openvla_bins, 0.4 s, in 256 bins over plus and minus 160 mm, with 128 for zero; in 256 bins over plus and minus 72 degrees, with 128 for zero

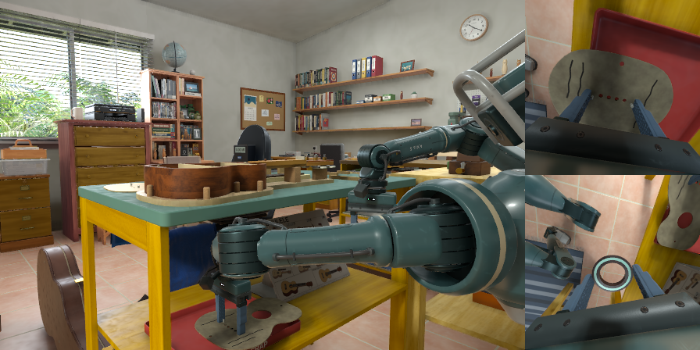R 270 163 889, -1 100 8, -93 -4 37, 69. L -80 375 903, 1 100 8, -67 -6 74, 74. Base. Camera 962, 0 -100 -8

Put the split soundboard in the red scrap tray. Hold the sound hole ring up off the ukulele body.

128 128 128 128 128 128 154 83 137 157 128 127 128 149 128 128 128
